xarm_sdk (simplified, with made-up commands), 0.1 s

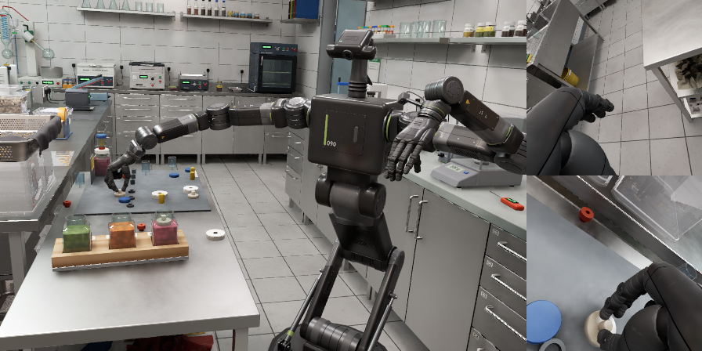R 457 -732 39, 0 0 -100, 70 -71 0, 15, tips 15 29 124, 24 53 125, 7 65 125, -10 41 66, -22 39 59. L 400 337 305, 0 0 -100, -97 25 0, 96, tips 15 12 123, 21 -106 124, 4 -106 125, -13 -107 122, -28 -104 102. Base. Camera 1520 721 585, -78 -57 -26, -60 80 5
right.set_servo_cartesian([457.1, -732.0, 39.4, 179.9, 0.0, 44.4])
right.set_gripper_position(129)
right.move_thumb(15.4, 29.3, 124.3)
right.move_index(23.8, 52.9, 125.1)
right.move_middle(6.7, 64.7, 125.2)
right.move_ring(-9.7, 40.6, 65.8)
right.move_little(-21.5, 39.2, 59.4)
left.set_servo_cartesian([399.8, 337.0, 305.2, 179.9, 0.2, -104.2])
left.set_gripper_position(850)
left.move_thumb(15.0, 12.0, 123.1)
left.move_index(21.1, -105.7, 124.2)
left.move_middle(4.0, -106.2, 125.3)
left.move_ring(-12.5, -106.9, 121.5)
left.move_little(-28.1, -104.4, 102.2)
base.move(0.0, 0.0, 0.0)

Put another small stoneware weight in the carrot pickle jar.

right.set_servo_cartesian([457.2, -732.4, 55.4, 179.9, 0.0, 44.4])
right.set_gripper_position(75)
right.move_thumb(15.3, 32.7, 124.7)
right.move_index(23.9, 49.8, 125.6)
right.move_middle(6.6, 61.1, 125.6)
right.move_ring(-9.7, 39.6, 65.8)
right.move_little(-21.2, 39.3, 59.1)
left.set_servo_cartesian([399.5, 337.2, 305.2, 179.9, 0.1, -104.2])
base.move(-0.1, 0.0, 0.0)
